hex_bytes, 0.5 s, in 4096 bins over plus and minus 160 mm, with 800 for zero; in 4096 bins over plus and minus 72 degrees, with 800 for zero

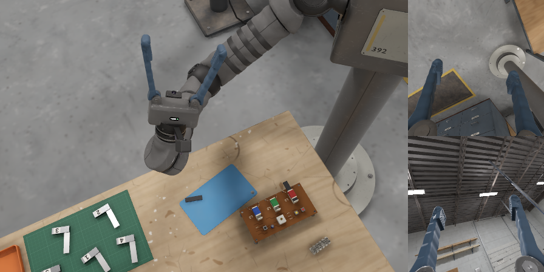R -74 550 454, 25 -85 47, 96 29 3, 124. L 870 778 216, 0 100 0, -95 0 30, 124. Camera 1925, -6 89 44, 100 7 0

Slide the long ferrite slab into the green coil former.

C9DAAA42354FC3F617000800800800800800800000
